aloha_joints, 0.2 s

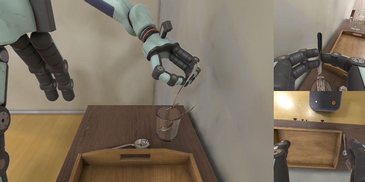R joints -20 29 6 103 -44 71 -69, 528 -65 266, 0 0 -100, 0 100 0, 152, tips 0 -92 177, 15 90 178, -15 90 178. L joints 34 54 37 78 12 40 -17, 804 160 223, 45 -77 -45, -86 -52 2, 1, tips 0 14 158, 15 -10 160, -15 -10 160. Torso joints 541. Camera 664 -271 423, 2 88 -47, 100 -1 1
[0.588, 0.951, 0.644, 1.365, 0.211, 0.704, -0.291, 0.01, 0.000, 0.014, 0.158, 0.015, -0.010, 0.160, -0.015, -0.010, 0.160, -0.355, 0.498, 0.106, 1.799, -0.764, 1.231, -1.208, 1.00, 0.000, -0.092, 0.177, 0.015, 0.090, 0.178, -0.015, 0.090, 0.178, 0.541]

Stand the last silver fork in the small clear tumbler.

[0.619, 1.007, 0.655, 1.360, 0.197, 0.687, -0.322, 0.00, 0.000, 0.012, 0.157, 0.015, -0.007, 0.159, -0.015, -0.008, 0.159, -0.355, 0.498, 0.106, 1.799, -0.764, 1.231, -1.208, 1.00, 0.000, -0.092, 0.177, 0.015, 0.090, 0.178, -0.015, 0.090, 0.178, 0.541]
